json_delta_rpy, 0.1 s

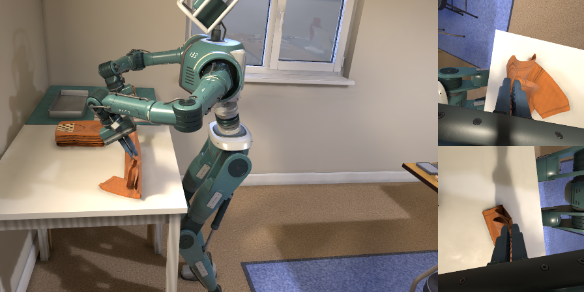R 364 -37 950, -40 -1 -91, -91 -3 40, 4. L 344 354 953, -50 -1 -87, 87 1 -50, 4. Base. Camera 320 1622 1526, -19 -90 -39, -98 17 8

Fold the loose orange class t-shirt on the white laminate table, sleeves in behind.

{"right": {"position": {"x": 4.9, "y": 0.2, "z": -2.9}, "grip": 0.05}, "left": {"position": {"x": 5.6, "y": 0.6, "z": -2.4}, "rotation": {"roll": -0.1, "pitch": -0.4, "yaw": 0.0}, "grip": 0.05}}
